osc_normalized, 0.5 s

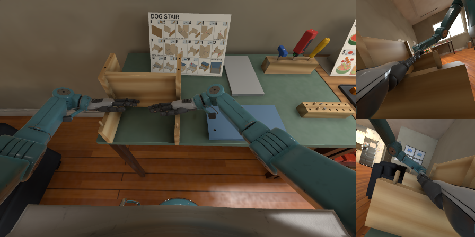R 463 39 842, -36 46 -81, 21 89 41, 29, tips 56 104 74, 26 141 100, 4 153 102. L 477 254 842, -24 -53 -81, -39 82 -42, 29, tips 56 -104 74, 27 -143 97, 4 -153 102. Base. Camera 127 -1 1370, 56 1 -83, 2 -100 0

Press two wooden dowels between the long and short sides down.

[0.001, 0.001, -0.029, 0.000, 0.000, 0.000, 0.40, 0.000, 0.000, 0.000, 0.000, 0.000, 0.000, 0.000, 0.000, 0.000, 0.002, -0.005, -0.029, 0.000, 0.000, 0.000, 0.38, 0.007, 0.001, -0.001, 0.000, 0.000, 0.000, 0.000, 0.000, 0.000, 0.000, 0.000, 0.000]
